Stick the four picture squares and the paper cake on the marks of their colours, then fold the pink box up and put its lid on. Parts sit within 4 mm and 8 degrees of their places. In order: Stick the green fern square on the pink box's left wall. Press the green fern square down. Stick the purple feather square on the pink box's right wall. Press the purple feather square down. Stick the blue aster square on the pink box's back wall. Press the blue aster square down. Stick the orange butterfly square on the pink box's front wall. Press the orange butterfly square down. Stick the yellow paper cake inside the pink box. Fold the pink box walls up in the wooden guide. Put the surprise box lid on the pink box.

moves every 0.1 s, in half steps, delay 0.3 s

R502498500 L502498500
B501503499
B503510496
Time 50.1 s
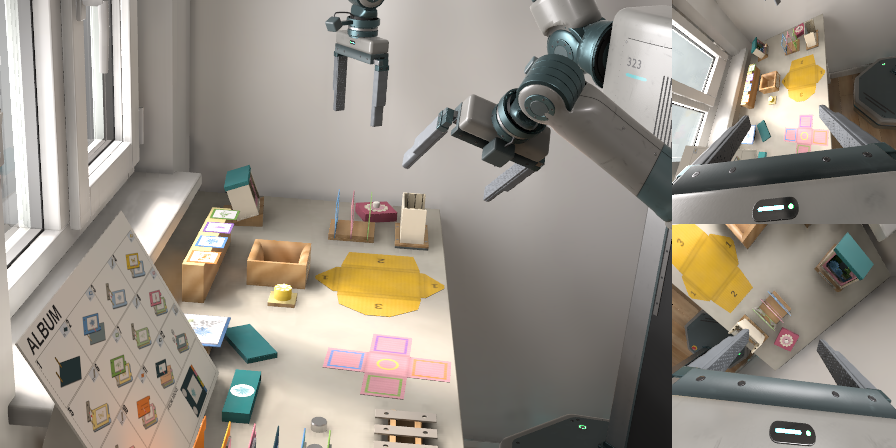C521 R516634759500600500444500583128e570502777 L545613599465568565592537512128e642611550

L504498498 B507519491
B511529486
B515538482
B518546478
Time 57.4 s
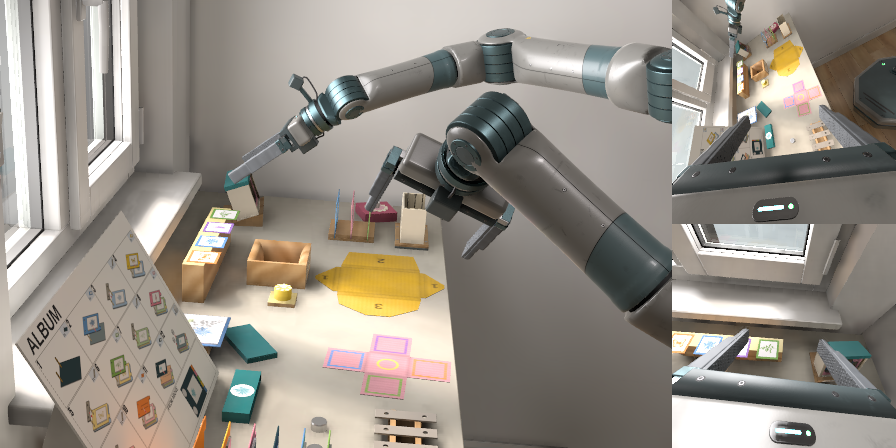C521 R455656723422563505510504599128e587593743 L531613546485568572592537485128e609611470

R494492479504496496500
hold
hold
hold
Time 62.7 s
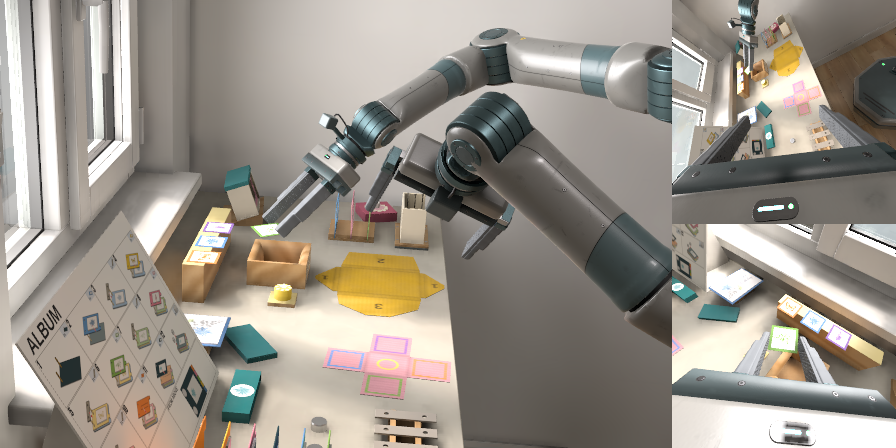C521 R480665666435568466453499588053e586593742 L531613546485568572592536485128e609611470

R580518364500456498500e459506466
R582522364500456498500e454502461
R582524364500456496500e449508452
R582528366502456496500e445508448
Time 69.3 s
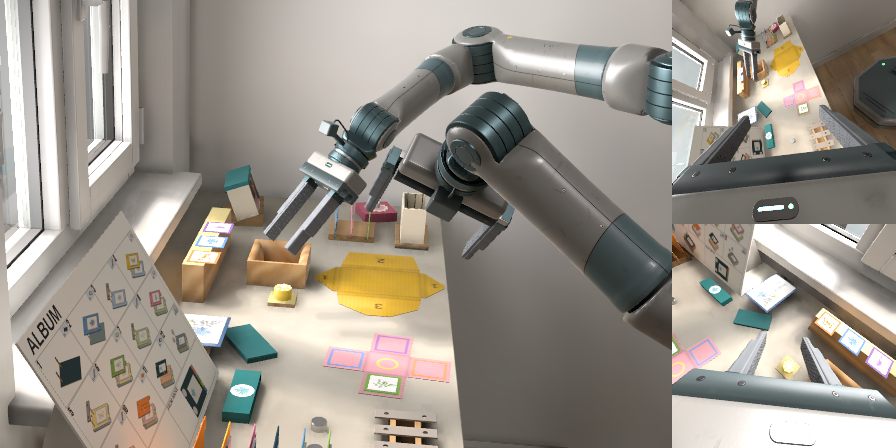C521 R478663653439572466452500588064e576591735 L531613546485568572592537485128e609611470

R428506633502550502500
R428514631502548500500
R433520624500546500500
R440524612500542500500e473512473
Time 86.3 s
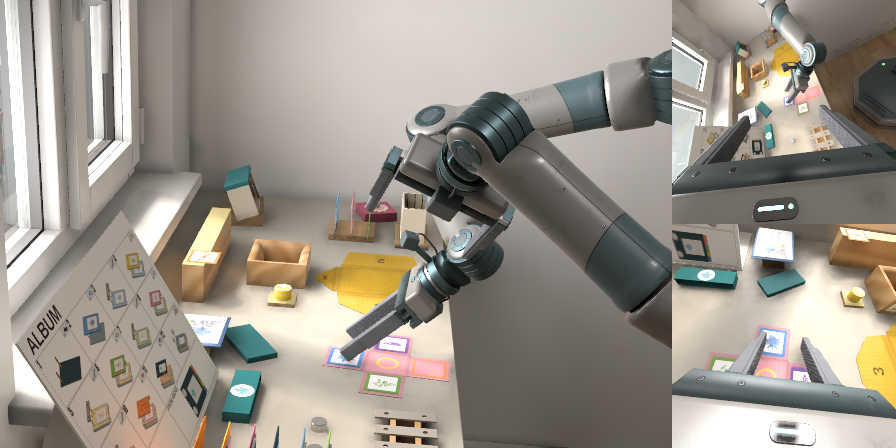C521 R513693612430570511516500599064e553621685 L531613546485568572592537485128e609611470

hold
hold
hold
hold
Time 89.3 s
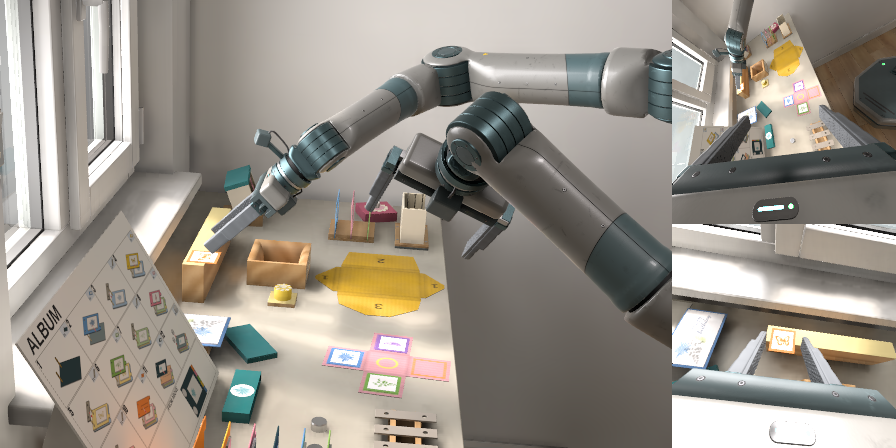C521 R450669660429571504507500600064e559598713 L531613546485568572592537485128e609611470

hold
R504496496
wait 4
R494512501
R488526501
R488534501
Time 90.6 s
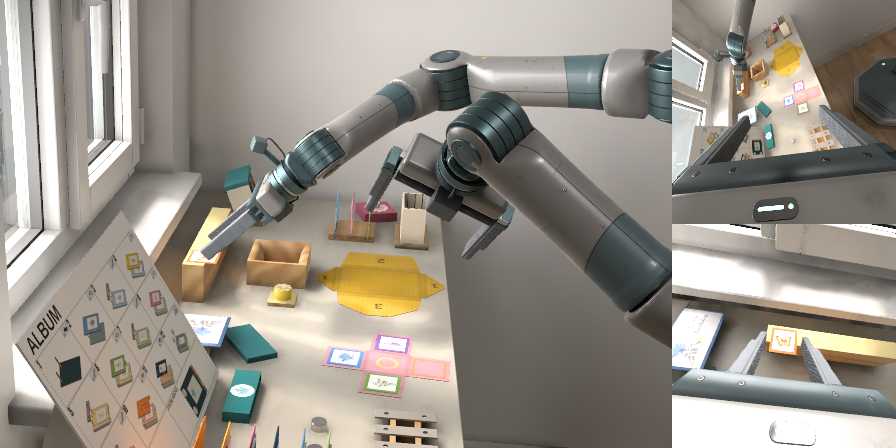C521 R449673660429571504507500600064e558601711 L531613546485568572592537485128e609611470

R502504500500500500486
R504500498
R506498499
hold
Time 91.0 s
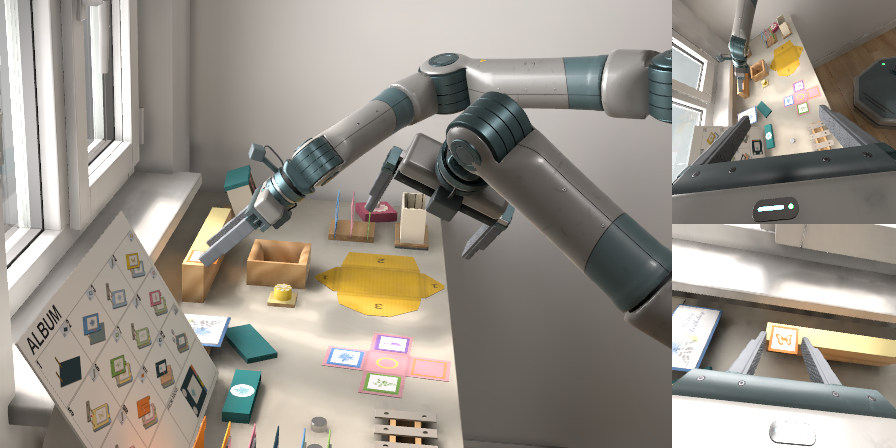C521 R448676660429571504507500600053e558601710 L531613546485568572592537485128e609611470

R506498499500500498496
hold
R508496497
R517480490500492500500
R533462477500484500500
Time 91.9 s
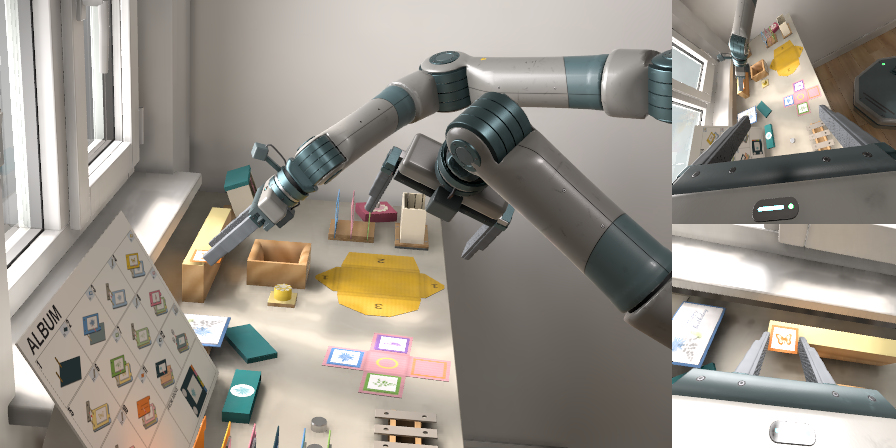C521 R451673658430571501502500600053e560599714 L530613546485568572592536485128e609611470

R620482424500448496500e533480546
R623490422500448496500e530484539
R625498422500446496500e529490535
R627504423502446498500e523490529
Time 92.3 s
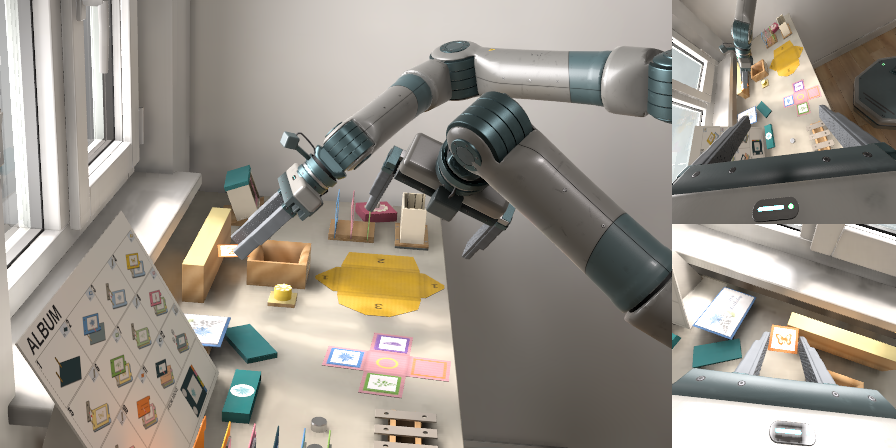C521 R467667649432572486479499598053e566595723 L531613546485568572592537485128e609611470

R626508425502446498500
R626512425502448496500
R626518425500448496500
R626522425500448496500
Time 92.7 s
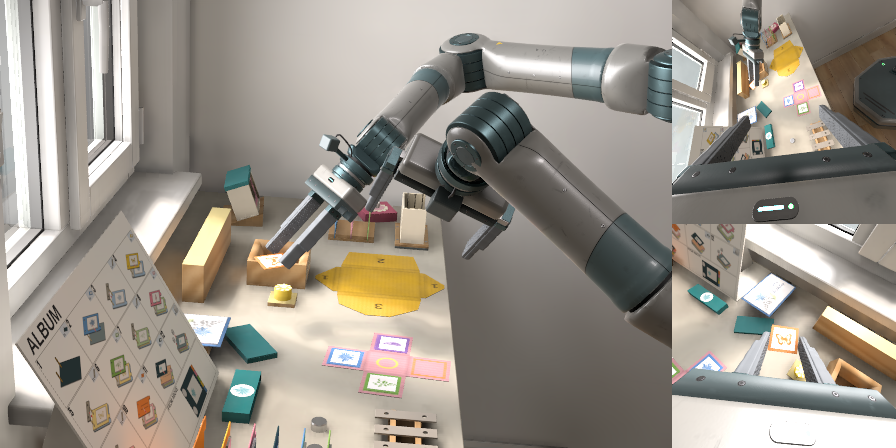C521 R486667637439573469453498588053e570593728 L531613546485568572592537485128e609611470

R626528427500448496500
R626530429500448496500
R626536429502448496500e486500484
R624540430502448498500
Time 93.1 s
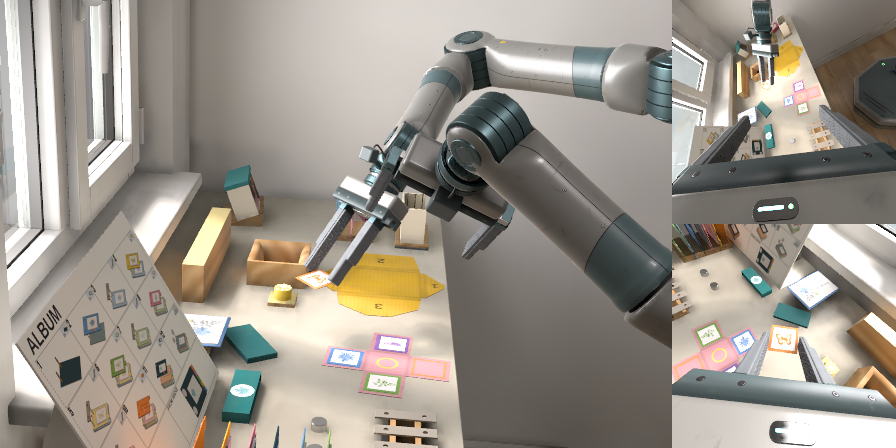C521 R505670626451574454430498572053e572594730 L531613546485568572592536485128e609611470

R622546432502448498500
R619550434500448496500
R613552439500450496500
R602552446500454496500
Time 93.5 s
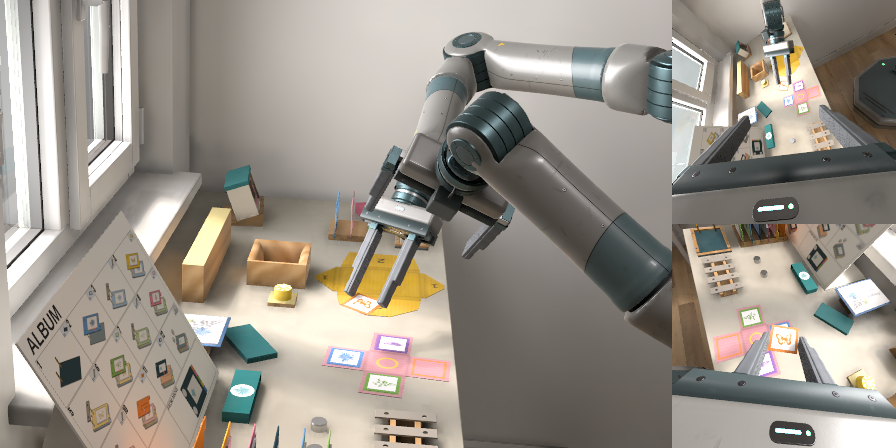C521 R524676615466575443413499550053e570594728 L531613546485568572592537485128e609611470

R583544458502462498500
R564534468502472498500
R540520480
R521510490500492500500
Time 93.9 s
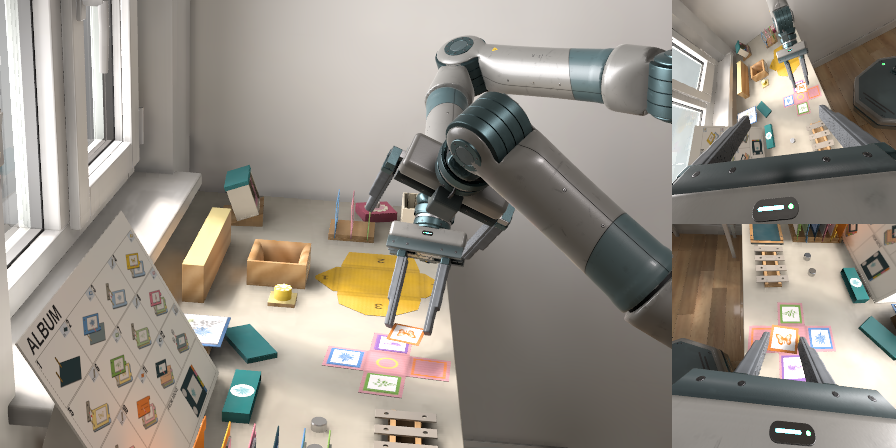C521 R540684606483576437403500526053e566596723 L531613546485568572592537485128e609611470

hold
R504500498
hold
hold
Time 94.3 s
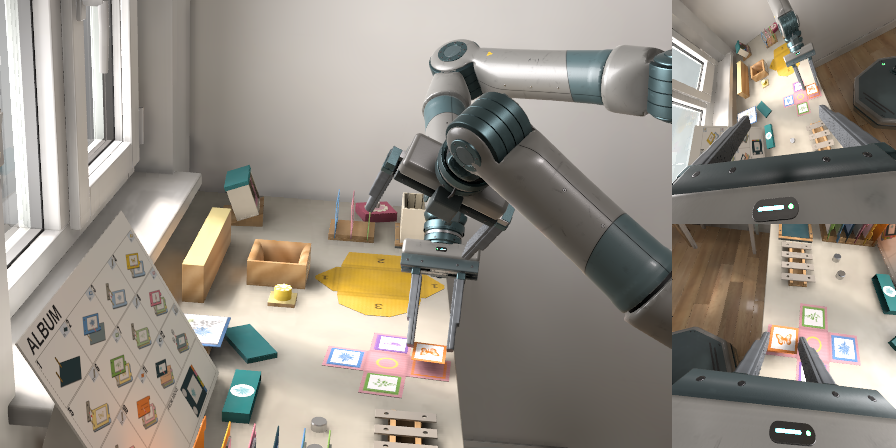C521 R546688603490576436401501517053e564597721 L531613546485568572592537485128e609611470

R502506496
R502516496498498500500
R503524494
R500526496
R502522498498500502500
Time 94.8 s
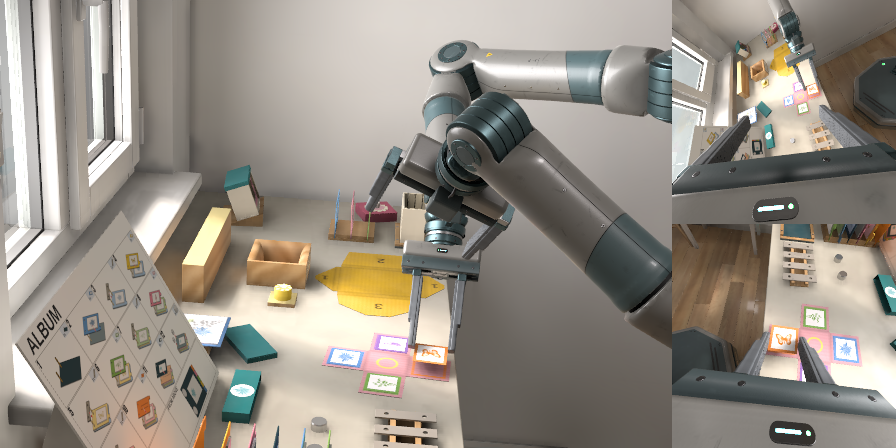C521 R547688603490576436401500516053e564598720 L531613546485568572592537485128e609611470

R502516498
hold
R502504500500500500511
hold
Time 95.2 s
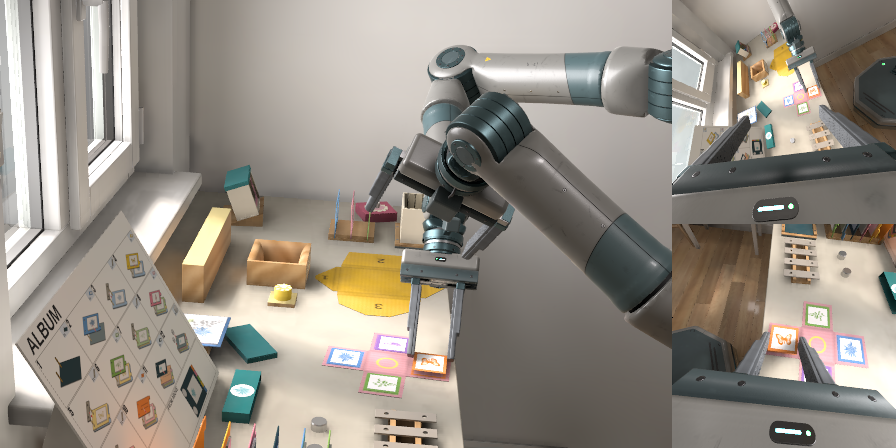C521 R547692602490575435401501515053e564601720 L531613546485568572592537485128e609611470

hold
hold
hold
R500492498e491486491
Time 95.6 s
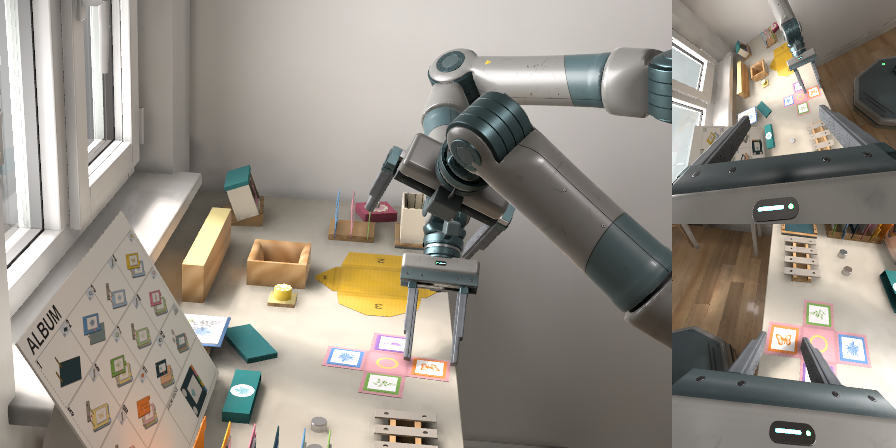C521 R547693602490575435401501516064e564601720 L531613546485568572592537485128e609611470

R494486497e489478491
R477486494e482472482
R461492492
R463502492
R474510495
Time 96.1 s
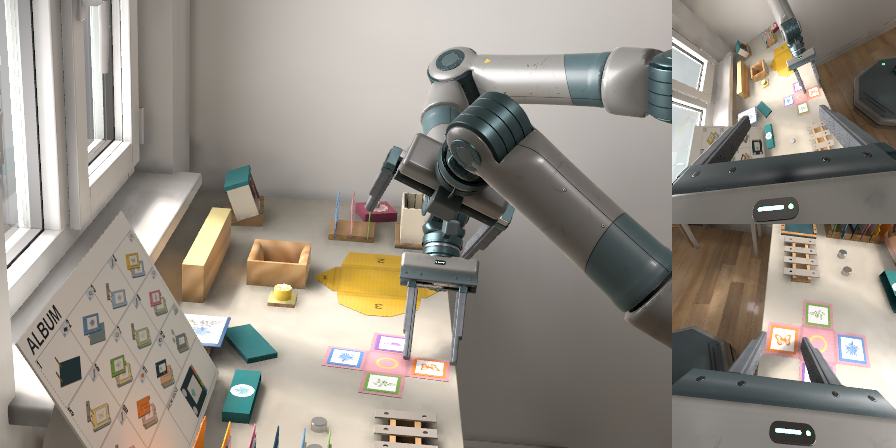C521 R546692602490575435401501516064e563599719 L531613546485568572592537485128e609611470

R490514499
R498514500
R502510500
hold
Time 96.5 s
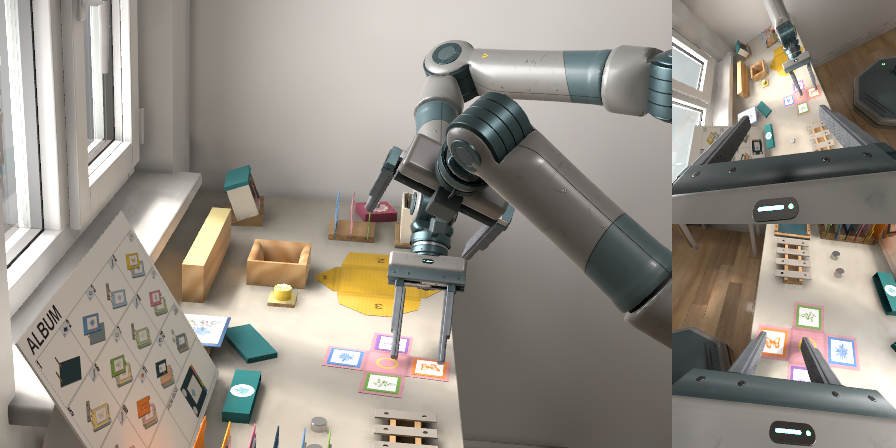C521 R540693601490575435401501515064e561597716 L531613546485568572592536485128e609611470

hold
R495486508504500500500
R484464518510500499487
R460446540518498500500e494430499
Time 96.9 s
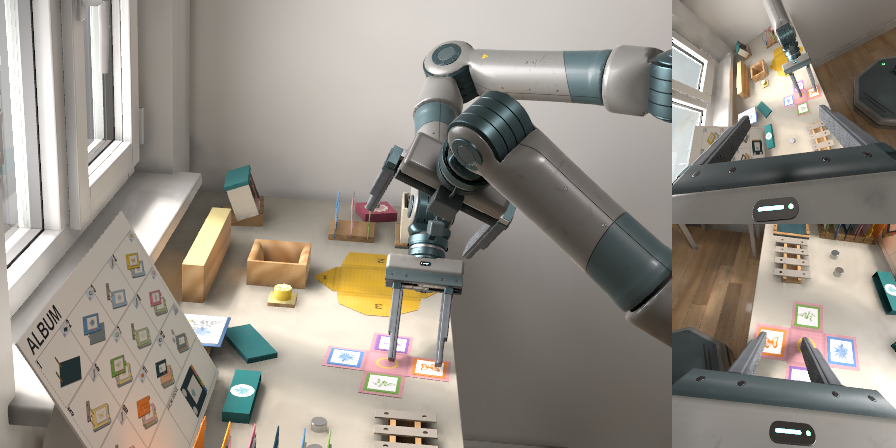C521 R540693601490575434401501515064e561597715 L531613546485568572592537485128e609611470

R441438560524498498500e501432508
R426442579530496497500e503442510
R417448588533496495500e504450504
R410456593535494496500e497454494
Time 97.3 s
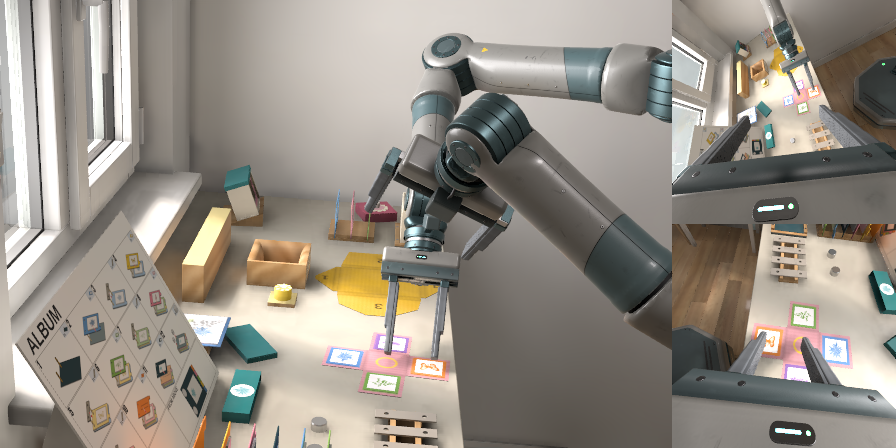C521 R538690603491577437401500515064e560592715 L530613546485568572592536485128e609611470

R408464595537494494500e490460483
R406470597537494496500e485466474
R403476599537496496500e481476470
R403486603537496496500e476478459
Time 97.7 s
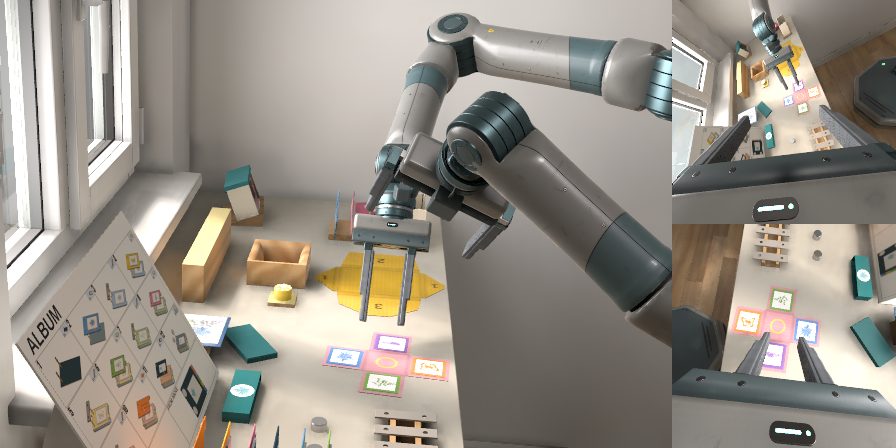C521 R525682616493587451401499513051e561583717 L531613546485568572592537485128e609611470

R401494602537496496500
R401504602537496496500
R401510600537496496500
R408520595534498498500
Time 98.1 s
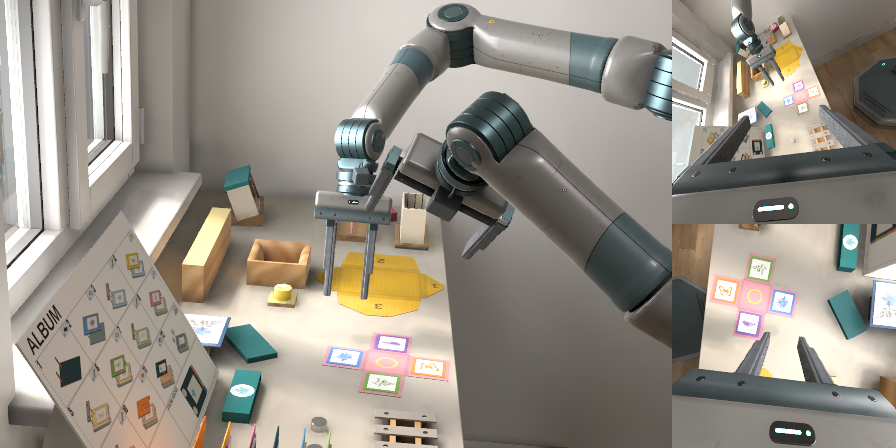C521 R507679633497595470401500510051e558578712 L531613546485568572592537485128e609611470

R417526586532498499500e463520430
R435528570528498499500e469522434
R450524553522498500500e474518443
R470518533
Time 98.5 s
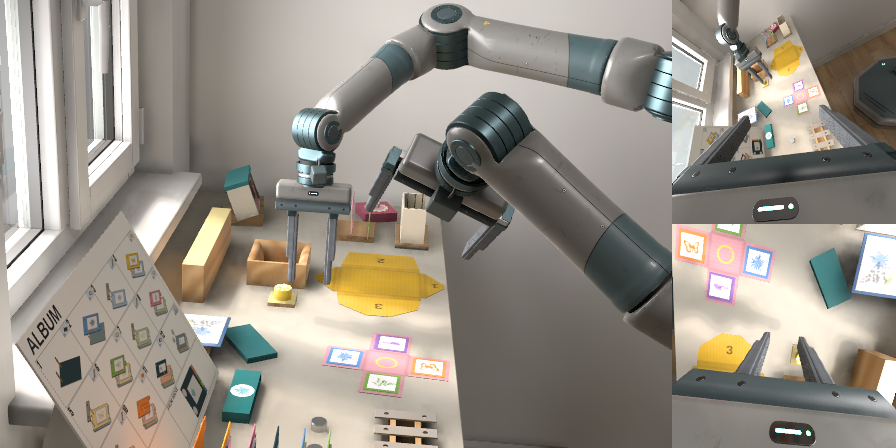C521 R492681648500599488400501508051e553579704 L531613546485568572592537485128e609611470

hold
R495502508
hold
hold
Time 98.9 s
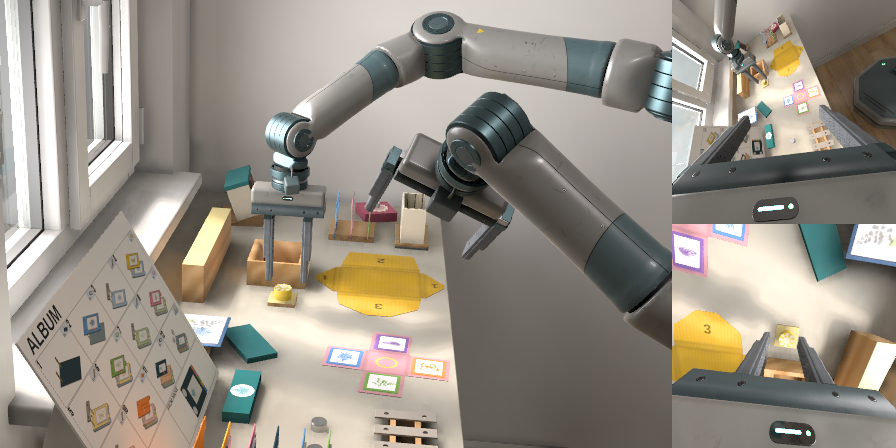C521 R484684656501600499400501507051e551581698 L531613546485568572592537485128e609611470

hold
R502516500502500500500
R502534500
R502542502
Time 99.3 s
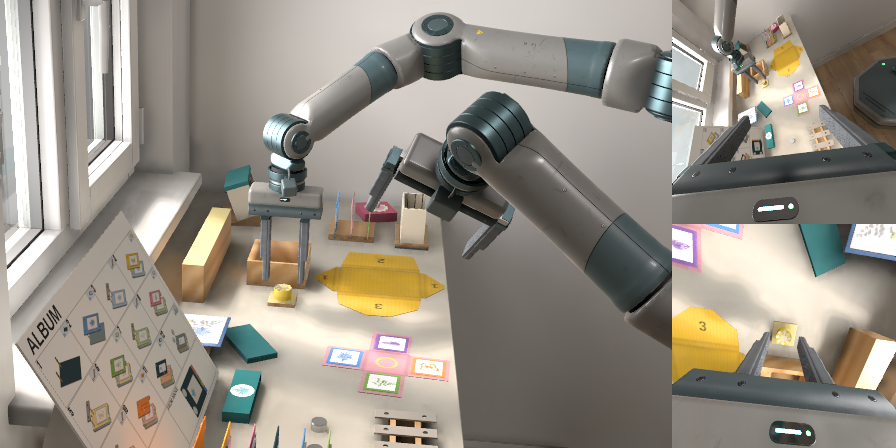C521 R484685657500600499400500507051e550581698 L531613546485568572592537485128e609611470

R502538502502500500500
R502526500
R504516500
R502508498
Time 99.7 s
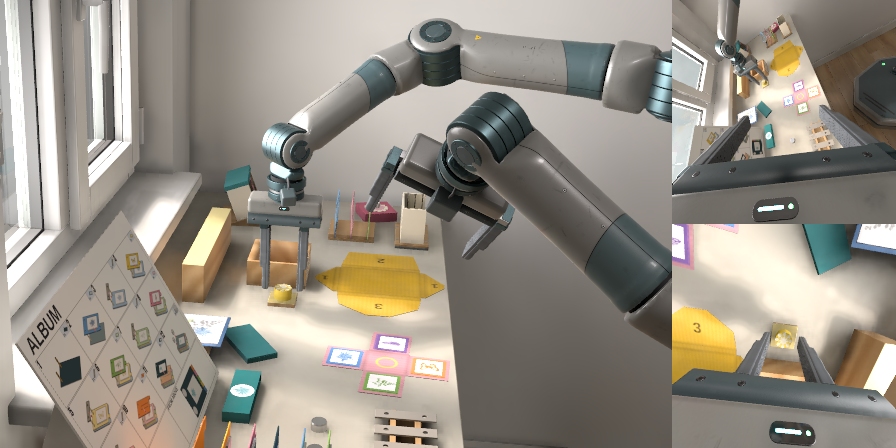C521 R483690657500600500400500507051e550585696 L531613546485568572592536485128e609611470

R502502500500500502475
R502500500
hold
R502498502
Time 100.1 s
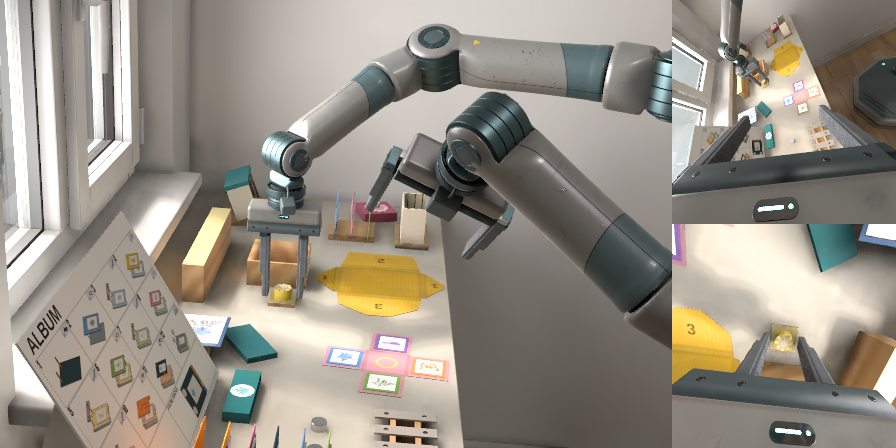C521 R483693657500600501400500507034e550586695 L531613546485568572592537485128e609611470

hold
R502498502500500500494
R504494500
R509474493e502500502
R518450480e505488513
R541438452500502500500e503470508
